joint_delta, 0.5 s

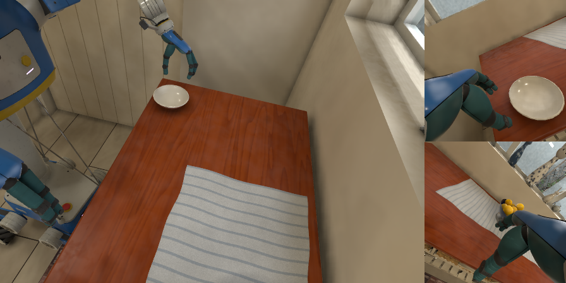R joints 37 80 0 122 78 -96 42, 479 -320 216, 0 0 -100, 100 0 0, 96, tips 15 -12 123, 21 106 124, 4 106 125. L joints 33 108 -42 132 69 -37 75, 475 301 66, 7 -33 -94, -98 -20 -1, 67, tips 15 -6 125, 21 -88 126, 4 -88 125. Torso joints 542. Base. Camera 764 -429 591, -11 67 -74, 94 30 13

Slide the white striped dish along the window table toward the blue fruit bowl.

R499501502500501500500500 L527395447513365431593501t500500500i500500500m500499500 B500500500
